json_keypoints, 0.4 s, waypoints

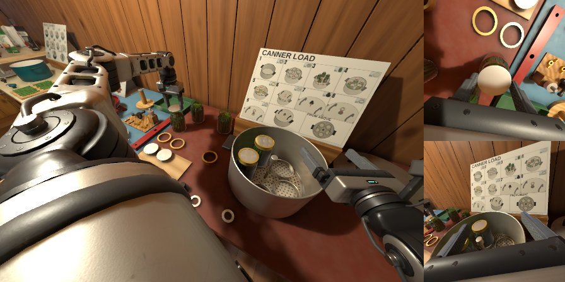R 464 41 252, 68 71 -17, 72 -69 0, 105. L 368 657 150, 0 0 -100, -48 88 0, 66. Base. Head 49 45. Camera 94 61 525, 47 53 -70, 75 -66 0
{"right": {"points": [382.3, -44.0, 272.9, 419.5, 84.4, 252.6, 509.3, -2.2, 252.2]}, "left": {"points": [367.3, 657.0, 269.8, 346.9, 694.6, 149.7, 388.4, 619.2, 149.9]}, "base": [0.0, 0.0, 0.000], "head": [0.851, 0.780]}

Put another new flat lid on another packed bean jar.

{"right": {"points": [382.1, -44.1, 273.0, 419.2, 84.4, 252.7, 509.0, -2.2, 252.3]}, "left": {"points": [367.8, 655.9, 254.0, 348.1, 691.7, 134.3, 386.9, 621.1, 133.8]}, "base": [0.1, 0.1, 0.000]}
